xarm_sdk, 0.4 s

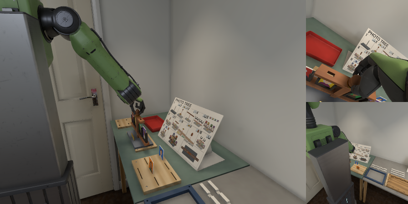R 337 -446 202, -6 0 -100, -3 -100 0, 20, tips 14 29 124, 24 65 125, 6 63 125, -10 43 56. Base. Camera -659 -306 558, 93 -23 -28, -25 -97 -3
arm.set_servo_cartesian([337.3, -446.3, 202.4, -179.9, 3.2, -1.9])
arm.set_gripper_position(174)
arm.move_thumb(13.6, 29.3, 124.0)
arm.move_index(23.8, 65.1, 125.1)
arm.move_middle(6.4, 62.9, 125.1)
arm.move_ring(-9.8, 43.3, 55.7)
base.move(0.0, 0.0, 0.0)

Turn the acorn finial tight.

arm.set_servo_cartesian([339.4, -447.0, 204.4, -180.2, 3.1, -1.9])
arm.set_gripper_position(209)
arm.move_thumb(13.7, 26.6, 124.2)
arm.move_index(23.9, 67.5, 125.0)
arm.move_middle(6.5, 65.0, 125.2)
arm.move_ring(-9.8, 43.3, 55.8)
base.move(0.3, 0.0, 0.0)
